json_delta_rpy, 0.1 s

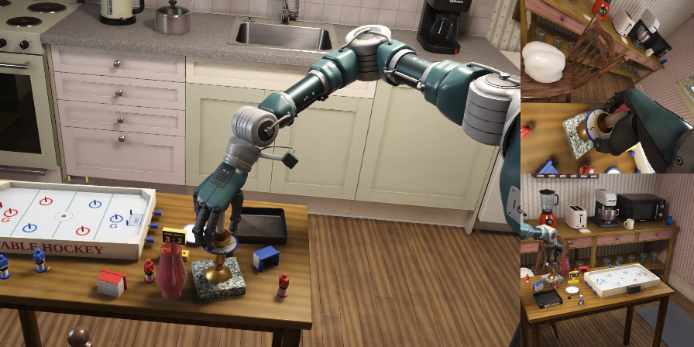R 480 -345 126, 1 -1 -100, 85 53 0, 59, tips 15 10 124, 24 84 125, 7 84 125, -10 41 66, -22 39 59. Camera 743 472 770, -33 -80 -50, -94 34 7

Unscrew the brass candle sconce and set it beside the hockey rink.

{"arm": {"grip": 0.59, "thumb": {"thumb_x": -0.1, "thumb_y": 2.9, "thumb_z": 0.0}, "index": {"index_x": 0.3, "index_y": -2.5, "index_z": 0.0}, "middle": {"middle_x": 0.0, "middle_y": -2.0, "middle_z": 0.0}}}
